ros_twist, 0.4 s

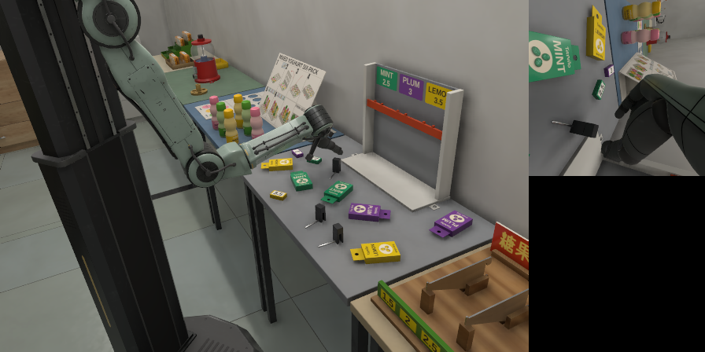R 349 555 92, 36 61 -70, -87 49 -2, 29, tips 20 23 149, 20 90 150, 8 52 89, -14 48 80. Base. Camera 807 -652 715, -45 75 -48, 88 47 -10

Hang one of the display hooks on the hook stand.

twist: {linear: {x: 0.019, y: -0.020, z: 0.001}, angular: {x: 0.10, y: -0.01, z: 0.92}}
gripper: {position: 0.029}
thumb: {thumb_x: 0.000, thumb_y: 0.000, thumb_z: 0.000}
index: {index_x: 0.000, index_y: 0.000, index_z: 0.000}
middle: {middle_x: 0.000, middle_y: 0.000, middle_z: 0.000}
ring: {ring_x: 0.000, ring_y: 0.000, ring_z: 0.000}
cmd_vel: {linear: {x: 0.000, y: 0.000}, angular: {z: 0.000}}
